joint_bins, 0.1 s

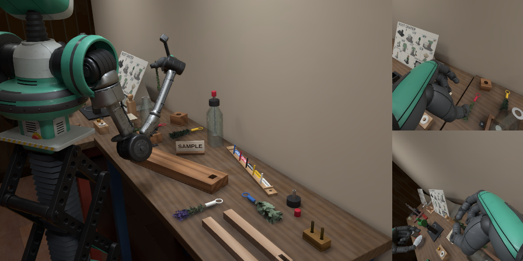R joints 5 14 21 133 68 -76 48, 431 -172 356, 17 94 -29, 99 -17 2, 0, tips 18 35 107, 19 56 108, 7 44 66, -10 42 58, -21 41 53. L joints 18 21 -15 137 25 -84 63, 450 76 305, 24 -63 -74, -96 -25 -10, 32, tips 15 -14 124, 15 -79 126, 7 -43 74, -10 -40 66, -21 -39 59. Torso joints 343. Base. Camera -949 -1057 724, 82 42 -38, 44 -90 -4

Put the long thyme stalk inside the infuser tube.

128 127 118 128 120 135 132 1 128 128 128 128 128 128 128 128 128 128 128 128 128 128 128 129 128 128 128 128 127 128 84 128 128 128 128 128 128 128 128 128 128 128 128 128 128 128 127 128 128 128
